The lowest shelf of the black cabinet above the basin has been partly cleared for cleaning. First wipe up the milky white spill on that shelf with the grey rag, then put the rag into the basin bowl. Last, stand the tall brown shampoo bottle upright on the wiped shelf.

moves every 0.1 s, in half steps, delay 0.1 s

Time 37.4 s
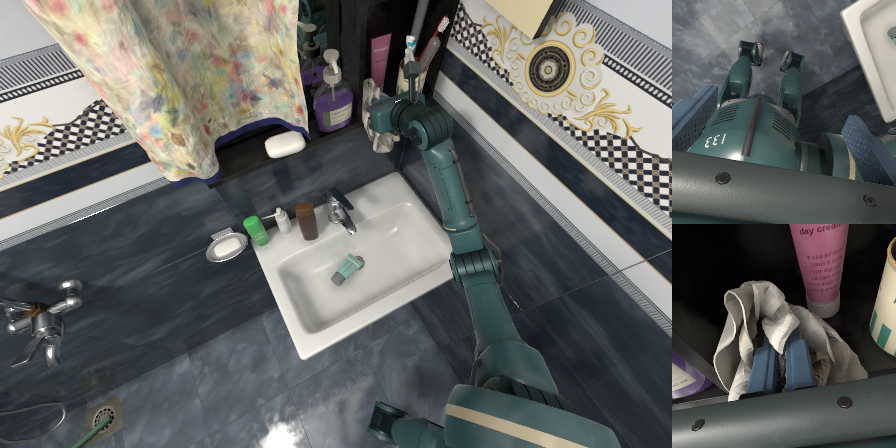C562 R516623396458537583589500546005e567655304 L482570211500600499530501595110e494542141

R501502479
R509502480
R517500489
R520502498
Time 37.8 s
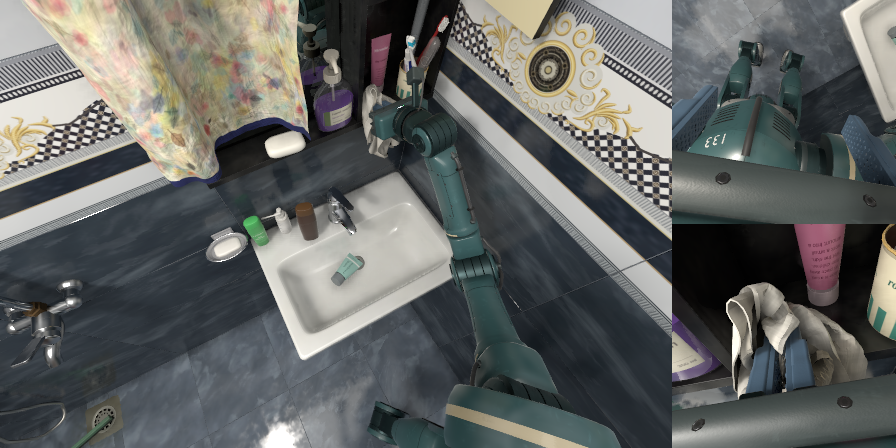C562 R517623392458537583589500546005e567657303 L482570211500600499530501595110e494542141

R520500509
R516500516
R505500521
R497500522
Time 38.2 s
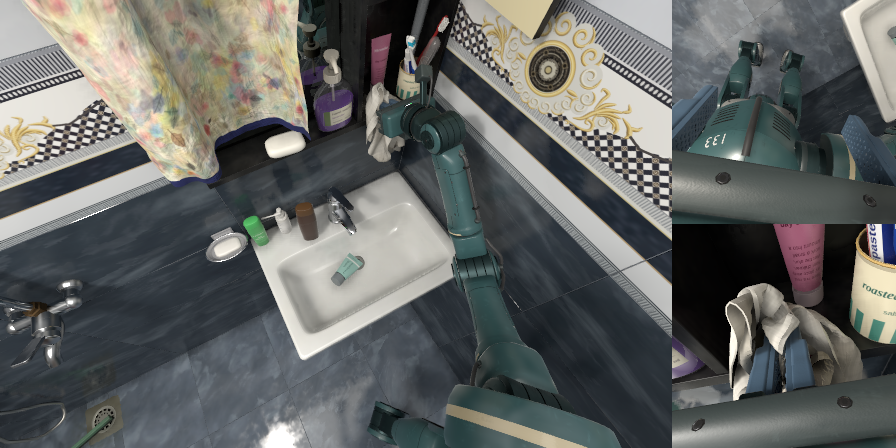C562 R520623395458537583589500546005e568656303 L482570211500600499530501595110e494542141

R488502517
R480500508
R479492488
R481482468e504498499
